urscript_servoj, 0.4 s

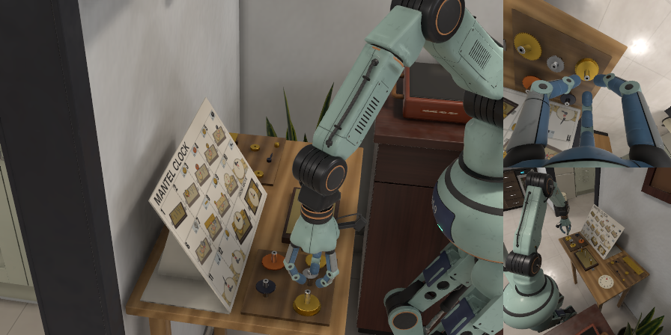R joints -35 34 97 -7 42 -31, 416 299 892, 0 0 -100, 34 94 0, 24, tips 0 -20 147, 17 10 147, -17 10 147. Torso joints 270. Base. Camera 597 1303 1816, -5 -83 -55, -100 6 0
servoj([-0.6025, 0.5944, 1.6938, -0.1196, 0.7375, -0.5361])
rq_move(212)
set_thumb([0.000, -0.020, 0.147])
set_index([0.017, 0.010, 0.147])
set_middle([-0.017, 0.010, 0.147])
set_torso([0.270])
set_base([0.000, 0.000, 0.0000])

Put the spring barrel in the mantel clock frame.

servoj([-0.5972, 0.6139, 1.6866, -0.1200, 0.7224, -0.5402])
rq_move(211)
set_index([0.018, 0.010, 0.147])
set_middle([-0.018, 0.010, 0.147])
